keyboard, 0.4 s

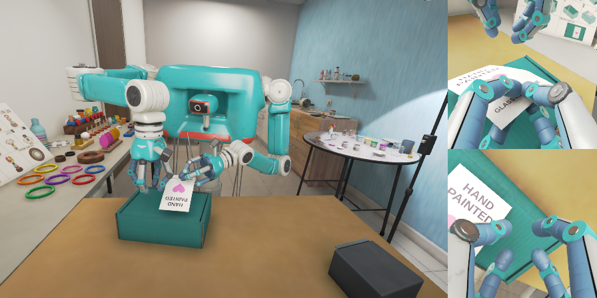R -162 258 441, -1 100 -4, -100 -1 8, 31, tips 0 -22 123, 22 0 123, 0 22 123, -22 0 123. L -99 276 527, -80 22 -56, -43 -85 29, 0, tips 0 6 122, 9 0 121, 0 -6 123, -7 0 123. Base. Camera 425, 2 32 95, 100 -6 0

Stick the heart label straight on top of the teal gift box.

R> d1 f31 w8 L> a43 f16 w11 i1 e2 index 1 0 1
